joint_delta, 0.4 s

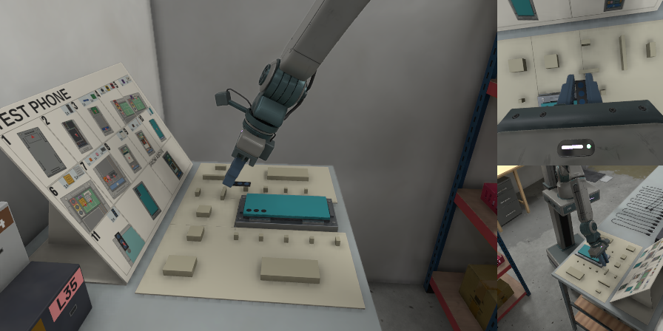R joints 21 52 1 92 48 20 -81, 685 -164 56, 44 13 -89, 29 -96 1, 17. Torso joints 560. Camera 391 393 390, 37 -82 -44, -91 -41 -1

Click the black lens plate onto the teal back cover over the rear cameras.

R566451622653535386419496
